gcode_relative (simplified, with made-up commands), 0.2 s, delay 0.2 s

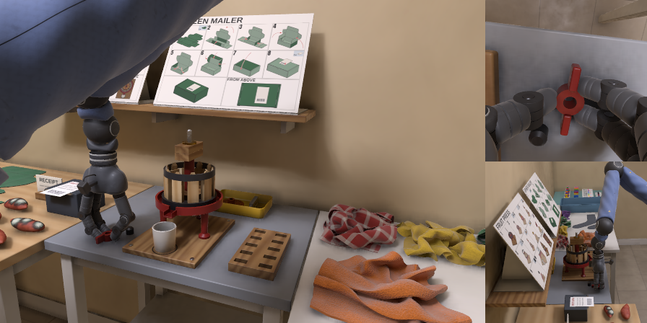R 547 111 21, 0 0 -100, -34 94 0, 15, tips 0 -19 175, 15 18 177, -15 19 177. Base. Camera 141 -580 395, 79 56 -24, 59 -81 3

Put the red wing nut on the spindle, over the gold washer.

G91 G1 X10.4 Y-6.3 Z30.2 A-0.4 B0.1 C4.0 S0.1
